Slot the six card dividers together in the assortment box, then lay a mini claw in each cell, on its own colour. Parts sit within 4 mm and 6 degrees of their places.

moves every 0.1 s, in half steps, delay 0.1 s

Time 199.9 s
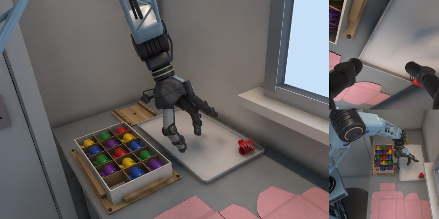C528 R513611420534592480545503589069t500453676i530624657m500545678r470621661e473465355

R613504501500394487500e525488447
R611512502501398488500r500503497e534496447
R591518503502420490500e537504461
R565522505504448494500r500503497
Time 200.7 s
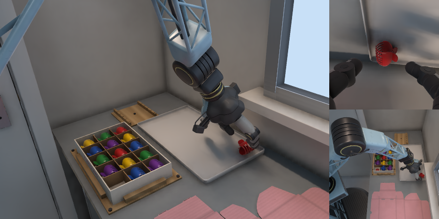C528 R547615422545587521449506586069t500453676i530624657m500545678r470617664e485465341

R499500503t500501500m500499500r500508493
R510520506t500505500m500495500r500509492
R521544510
R525550510t500505500m500495500
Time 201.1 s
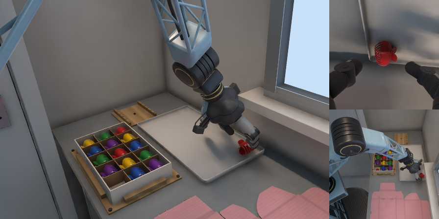C528 R547616422546586522449505586067t500454676i530624657m500544678r470619662e485466342

R517534507t500505500m500495500
R509512504t500506500m500494500
Rt500506500m500494500
Rt500506500m500494500
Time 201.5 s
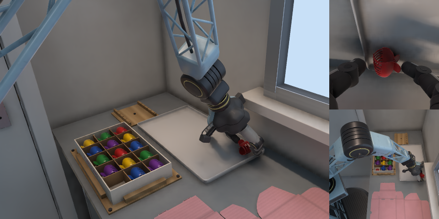C528 R551624424546586521450505586055t500459676i530624657m500538678r470620661e490472346

R497500499t500506500m500494500
Rt500506500m500494500
Rt500506500m500494500
Rt500506500m500494500
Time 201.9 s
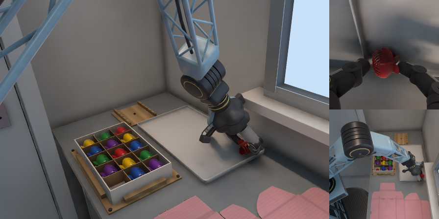C528 R551624424546586522449505586041t500466676i530624657m500530678r470620661e490472346

Rt500506500m500494500
Rt500501500m500494500
Rt500503499i500500501m500498499r500504496
R499498503i500498502r500503497
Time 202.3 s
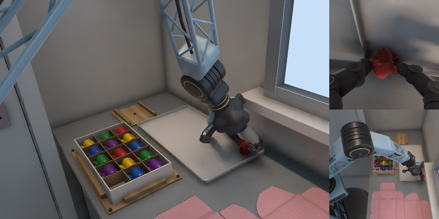C528 R551624424546586521450505586032t500469677i530624657m500525679r470620661e490472346

R498494501i500497503
R491494505i500497503
R479496511
R454500525
